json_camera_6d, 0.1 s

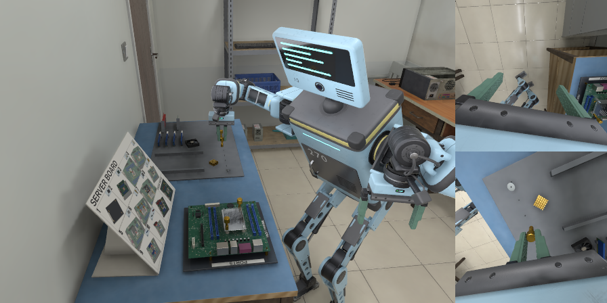R -25 -61 1430, 1 87 49, -100 -1 3, 17. L 391 170 779, 2 88 48, -99 -7 16, 110. Base. Camera 751, -1 -88 -48
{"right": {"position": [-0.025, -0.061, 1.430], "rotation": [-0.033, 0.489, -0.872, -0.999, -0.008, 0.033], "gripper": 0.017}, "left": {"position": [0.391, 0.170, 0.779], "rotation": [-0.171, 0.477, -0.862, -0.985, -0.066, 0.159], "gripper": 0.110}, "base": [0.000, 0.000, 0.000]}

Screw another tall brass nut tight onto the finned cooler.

{"right": {"position": [-0.023, -0.038, 1.382], "rotation": [0.128, 0.478, -0.869, -0.992, 0.075, -0.104], "gripper": 0.000}, "left": {"position": [0.391, 0.171, 0.779], "rotation": [-0.171, 0.477, -0.862, -0.985, -0.066, 0.158], "gripper": 0.110}, "base": [0.000, 0.000, 0.000]}
